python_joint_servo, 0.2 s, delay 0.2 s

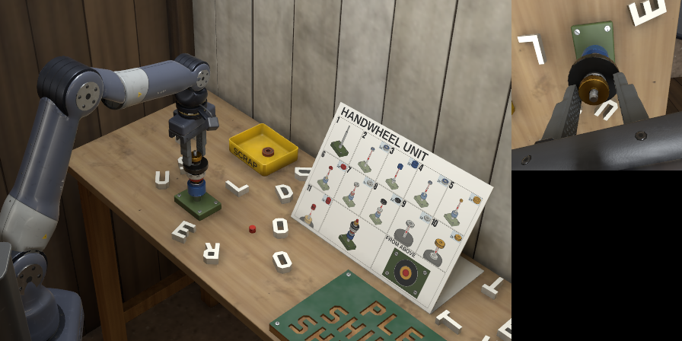R joints 44 39 66 0 75 88, 437 -361 975, 0 0 -100, -74 68 0, 38. Torso joints 458. Base. Camera -1140 -375 2153, 79 -6 -61, -8 -100 0
arm.servo_j([0.767, 0.677, 1.159, 0.007, 1.304, 1.543])
arm.gripper.move(0.038)
torso.move(0.458)
base.move(0.000, 0.000, 0.000)

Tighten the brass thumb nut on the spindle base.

arm.servo_j([0.766, 0.681, 1.153, 0.003, 1.312, 0.640])
